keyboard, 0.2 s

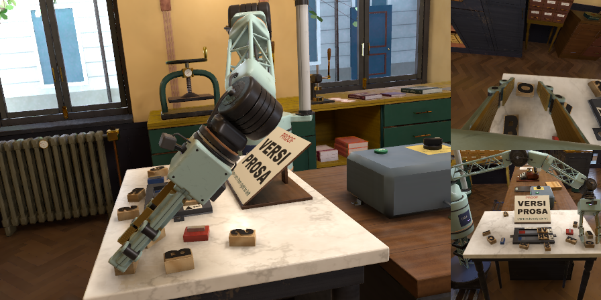R -206 313 626, -72 69 -6, -8 0 100, 68. Base. Camera 356, -2 23 97, 100 8 0

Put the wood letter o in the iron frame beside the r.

> x22
